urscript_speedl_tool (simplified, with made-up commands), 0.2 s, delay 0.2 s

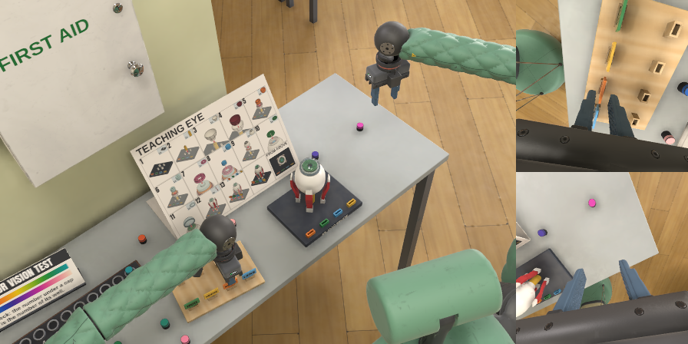R 266 1177 1187, 0 100 0, 93 0 38, 51. L -187 1345 726, 0 100 -1, -47 1 88, 20. Base. Camera 1418, -6 78 62, 100 8 0

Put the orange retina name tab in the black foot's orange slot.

right: speedl(in_tool([0.000, 0.000, 0.000, 0.00, 0.00, 0.00]), a=5)
right: rq_move(137)
left: speedl(in_tool([0.003, 0.000, 0.067, -0.03, -0.02, -0.02]), a=5)
left: rq_move(208)
set_base([0.000, 0.000, 0.00])
